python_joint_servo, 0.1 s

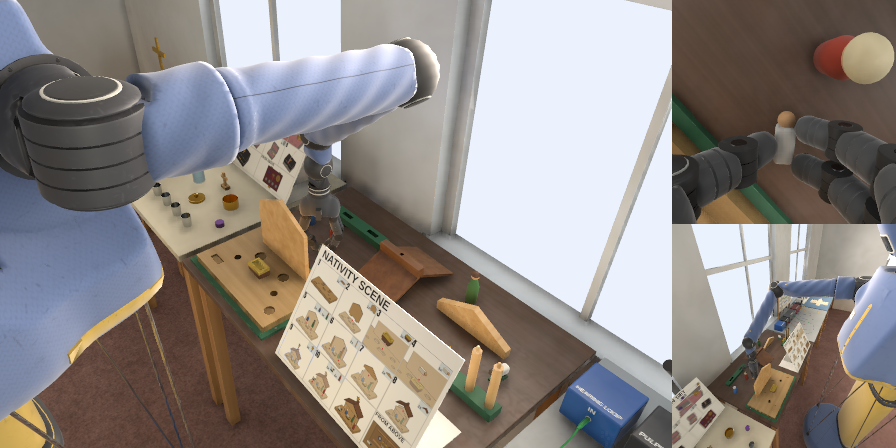R joints 85 12 -127 85 -52 -2 -141, 750 -13 50, 1 0 -100, 57 -82 0, 11, tips 0 -16 176, 15 17 178, -15 16 178. Torso joints 918. Base. Camera -199 -813 1048, 63 50 -60, 61 -79 -1
arm.servo_j([1.492, 0.210, -2.221, 1.481, -0.902, -0.033, -2.456])
arm.gripper.move(0.011)
arm.move_thumb(0.000, -0.016, 0.176)
arm.move_index(0.015, 0.017, 0.178)
arm.move_middle(-0.015, 0.016, 0.178)
torso.move(0.918)
base.move(0.000, 0.000, 0.000)

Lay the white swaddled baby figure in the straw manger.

arm.servo_j([1.489, 0.209, -2.222, 1.479, -0.900, -0.034, -2.458])
arm.gripper.move(0.000)
arm.move_thumb(0.000, -0.009, 0.173)
arm.move_index(0.015, 0.011, 0.176)
arm.move_middle(-0.015, 0.010, 0.176)
